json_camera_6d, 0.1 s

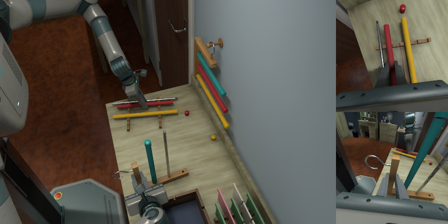R -110 237 1034, -30 -30 91, 93 -30 20, 19. L -114 -38 1405, 35 61 71, 6 74 -67, 18. Base. Camera 1029, -6 -67 -74
{"right": {"position": [-0.110, 0.237, 1.034], "rotation": [-0.213, -0.904, -0.370, 0.931, -0.302, 0.204], "gripper": 0.019}, "left": {"position": [-0.114, -0.038, 1.405], "rotation": [0.933, -0.281, -0.224, 0.061, 0.739, -0.671], "gripper": 0.018}, "base": [0.000, 0.000, 0.000]}

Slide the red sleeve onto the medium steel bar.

{"right": {"position": [-0.111, 0.237, 1.035], "rotation": [-0.213, -0.904, -0.371, 0.930, -0.304, 0.206], "gripper": 0.000}, "left": {"position": [-0.114, -0.048, 1.385], "rotation": [0.938, -0.289, -0.193, 0.082, 0.724, -0.684], "gripper": 0.000}, "base": [0.000, 0.000, 0.000]}
